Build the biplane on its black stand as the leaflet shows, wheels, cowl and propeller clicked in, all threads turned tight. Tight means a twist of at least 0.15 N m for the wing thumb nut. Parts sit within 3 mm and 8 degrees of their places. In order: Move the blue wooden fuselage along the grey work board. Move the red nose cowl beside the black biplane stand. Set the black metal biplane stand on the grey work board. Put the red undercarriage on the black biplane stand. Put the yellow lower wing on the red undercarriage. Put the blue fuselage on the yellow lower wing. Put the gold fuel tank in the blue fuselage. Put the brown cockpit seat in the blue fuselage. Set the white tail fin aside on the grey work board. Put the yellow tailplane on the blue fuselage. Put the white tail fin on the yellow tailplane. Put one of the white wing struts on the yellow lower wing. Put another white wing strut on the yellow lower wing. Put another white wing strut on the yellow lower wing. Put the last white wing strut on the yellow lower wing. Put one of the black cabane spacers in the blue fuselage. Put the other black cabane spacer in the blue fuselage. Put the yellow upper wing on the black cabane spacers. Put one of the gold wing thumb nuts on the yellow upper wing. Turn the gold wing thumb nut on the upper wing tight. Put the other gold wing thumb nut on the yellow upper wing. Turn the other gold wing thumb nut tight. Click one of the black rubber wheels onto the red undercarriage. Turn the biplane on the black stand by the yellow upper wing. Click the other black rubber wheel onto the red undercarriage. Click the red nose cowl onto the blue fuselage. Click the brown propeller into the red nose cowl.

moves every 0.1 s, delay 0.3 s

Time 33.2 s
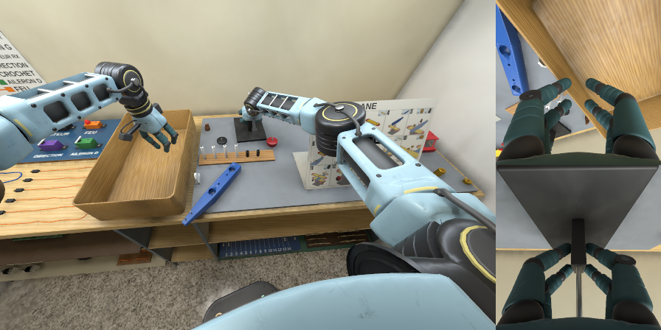C551 R503622419491577564401500486015t519484631i519516631m481516631r481485631e549560321 L432599354506599511409500542019t519518631i519482631m481482631r481518631e412538273 E479550

Rt500530481
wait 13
R500497497
hold
hold
R500484497
R500469496500500499500
R502446492499496499500
R503426484498491498500e525462502 Le503503502
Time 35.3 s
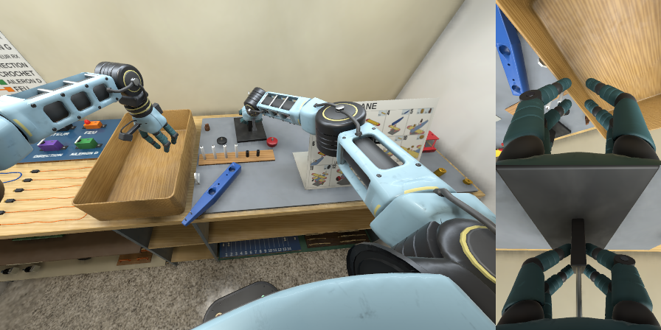C551 R503622419491577564401499486011t519487629i519514630m481514630r481487630e549559321 L432599354506599511409500542019t519518631i519482631m481482631r481518631e412538272 E479550

R506424469496483497500
R510426454494477496500
R514445444494472497500
R516462439496471499500
R517478435497470500500
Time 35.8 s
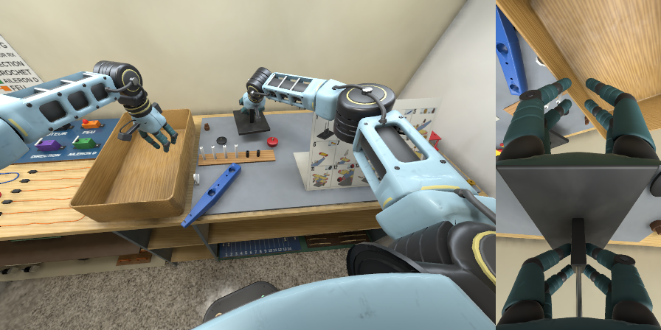C551 R505603412486580558403502474011t519487629i519514630m481514630r481487630e563546319 L432599353506599511409501542019t519518631i519482631m481482631r481518631e411537270 E479550

R517484432498470501500
R516484430500470502500
R516486429501470504500
R516486430502471505500
R517487431503471506500
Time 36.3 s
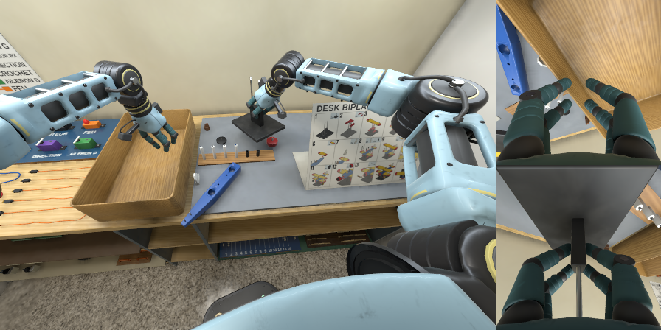C551 R511594386465584542424500436011t519487629i519514630m481514630r481487630e590545309 L432599353506599511409501542019t519518631i519482631m481482631r481518631e411538270 E479550

R517487432505471506500
R517487431506471507500
R517488431507472508500
R517491433507473509500
R519505445504476506500
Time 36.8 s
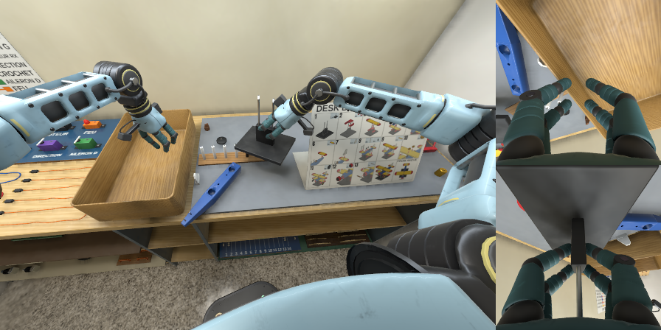C551 R517593360446580527454499411011t519487629i519514630m481514630r481487630e606549296 L432599354506599511409501542019t519518631i519482631m481482631r481518631e411538271 E479550

R520521461500479501500
R517535481497486497500
R511540496496492496500
R505533502498497497500
R502523500
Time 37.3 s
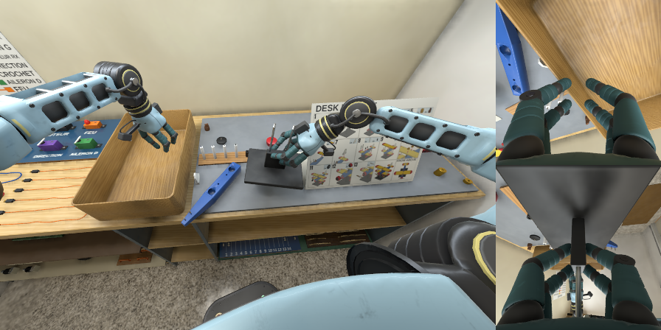C551 R525599335433574506493502400011t519487629i519514630m481514630r481487630e617552278 L431599354506599511409500542019t519518631i519482631m481482631r481518631e411538273 E479550

R501508497
hold
hold
hold
R501491498500500500500
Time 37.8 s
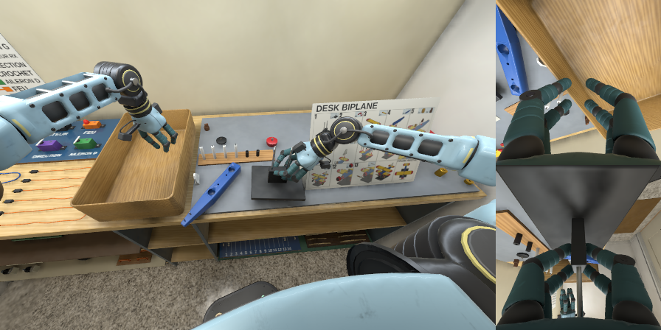C551 R527614334436577501498499400011t519487629i519514630m481514630r481487630e615553280 L431599354506599511409500542019t519518631i519482631m481482631r481518631e411538271 E479550

hold
hold
R501494497
R501498497
R501503498500499501500
